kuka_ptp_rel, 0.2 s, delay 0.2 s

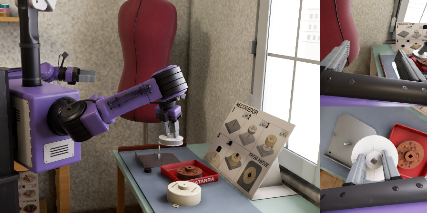R joints 126 43 55 105 80 75 24, 554 -176 860, 29 6 -95, 18 -98 0, 34. L joints 79 105 110 132 -36 -14 135, 499 281 1044, 81 -59 -7, -59 -80 -12, 94. Torso joints 591. Base. Camera -565 -1204 1313, 70 68 -22, 70 -71 2

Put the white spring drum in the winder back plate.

R: PTP_REL {A1 -2.56, A2 -3.10, A3 0.67, A4 -2.47, A5 -0.02, A6 -2.07, A7 -2.03}
R: GRIP(23.9)
L: PTP_REL {A1 -0.07, A2 0.02, A3 0.09, A4 0.05, A5 -0.08, A6 0.03, A7 0.08}
